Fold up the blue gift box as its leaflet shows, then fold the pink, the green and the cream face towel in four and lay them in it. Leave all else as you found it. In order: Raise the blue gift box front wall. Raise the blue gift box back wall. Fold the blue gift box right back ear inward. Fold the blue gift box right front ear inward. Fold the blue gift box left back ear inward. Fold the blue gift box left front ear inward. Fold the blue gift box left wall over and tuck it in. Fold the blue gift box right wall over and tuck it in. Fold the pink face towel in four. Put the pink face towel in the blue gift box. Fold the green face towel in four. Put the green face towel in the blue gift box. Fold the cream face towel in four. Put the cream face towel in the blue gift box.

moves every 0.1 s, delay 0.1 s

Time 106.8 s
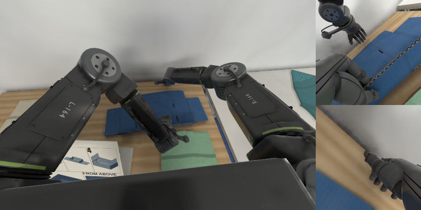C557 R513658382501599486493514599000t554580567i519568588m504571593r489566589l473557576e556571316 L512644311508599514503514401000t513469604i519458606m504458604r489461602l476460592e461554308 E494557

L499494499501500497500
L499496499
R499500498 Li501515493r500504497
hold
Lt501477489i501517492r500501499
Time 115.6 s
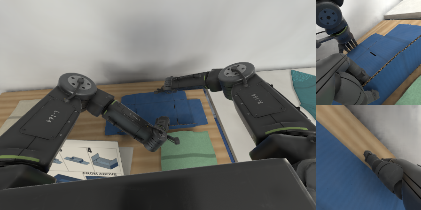C557 R511662370502599486488514598000t554580567i519567588m504571593r489566589l473587586e563570316 L512648311521597510488513402000t514469604i518455606m504458604r490461602l477460592e439572306 E494557

L500486495t499504500i500493500m500493501r500493500l500494500e489505497
L499482496t499506500i500492499m500492501r500491500l500489500e487504497
L499479497t499505500i500494499e489499499
L499478498500501501500t499503500m500496500r500493500
L497483501499502503500t499500500i499500500l500497500
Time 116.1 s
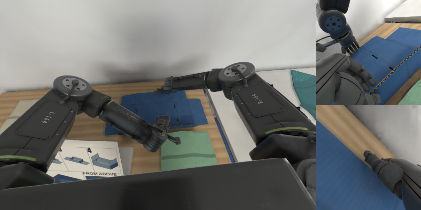C557 R511662370502599486488514598000t554580567i519567588m504571593r489566589l473587586e563570316 L512643310521597510488513402014t513475604i518448605m504450605r490452602l476449592e435573305 E494557

L493491505499502506500i500501500
L487497510499503508500t500498500
L482500515498503509500t500498500
L477501518498504509500
L475502519498504509500
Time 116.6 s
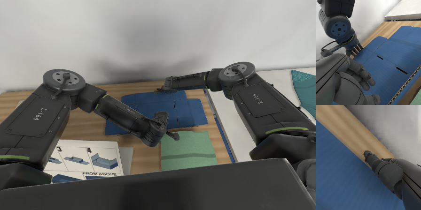C557 R511662370502599486488514598000t554580567i519567588m504571593r489566589l473587586e563570316 L508639313513599508484510402014t512475604i518448605m504448605r490447602l476446592e432567306 E494557

L475503519498504508500e486481500
L475504519498504507500
L476507518498503505500
L476510518498503503500
L477514517498503502500
